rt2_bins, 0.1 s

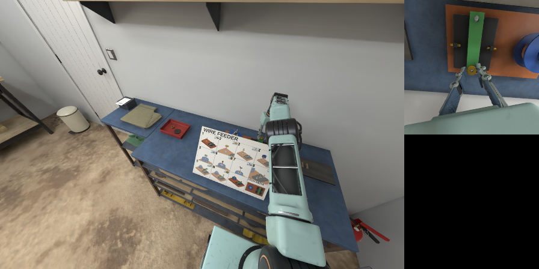R 730 24 885, -1 0 -100, -32 95 0, 26. Base. Camera -6 165 1543, 65 26 -71, 37 -93 0

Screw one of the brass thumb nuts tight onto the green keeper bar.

0 128 128 128 128 128 128 177 128 128 128
